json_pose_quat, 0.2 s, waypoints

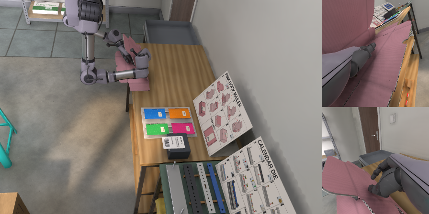R 320 -65 943, -35 61 -71, 74 64 19, 6, tips 16 32 125, 22 62 126, 5 43 74, -11 40 66, -27 38 60. L 260 65 759, 13 -28 -95, -68 68 -29, 30, tips 55 -104 74, 30 -144 97, 5 -155 100, -20 -147 95, -44 -122 85. Base. Camera 123 -1489 2039, 19 65 -73, 98 -13 14
{"right": {"position": [0.320, -0.065, 0.943], "rotation": [0.302, -0.352, -0.854, -0.235], "gripper": 0.006, "thumb": [0.016, 0.032, 0.125], "index": [0.022, 0.062, 0.126], "middle": [0.005, 0.043, 0.074], "ring": [-0.011, 0.040, 0.066], "little": [-0.027, 0.038, 0.060]}, "left": {"position": [0.260, 0.065, 0.759], "rotation": [0.008, -0.372, 0.915, -0.156], "gripper": 0.030, "thumb": [0.055, -0.104, 0.074], "index": [0.030, -0.144, 0.097], "middle": [0.005, -0.155, 0.100], "ring": [-0.020, -0.147, 0.095], "little": [-0.044, -0.122, 0.085]}, "base": [0.000, 0.000, 0.000]}

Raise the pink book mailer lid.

{"right": {"position": [0.301, -0.066, 0.909], "rotation": [0.292, -0.373, -0.853, -0.218], "gripper": 0.007, "thumb": [0.015, 0.030, 0.125], "ring": [-0.011, 0.040, 0.065], "little": [-0.027, 0.037, 0.060]}, "left": {"position": [0.255, 0.065, 0.747], "rotation": [-0.023, -0.377, 0.917, -0.128], "gripper": 0.015, "index": [0.030, -0.144, 0.096], "middle": [0.005, -0.143, 0.112], "ring": [-0.019, -0.135, 0.107], "little": [-0.043, -0.117, 0.091]}}
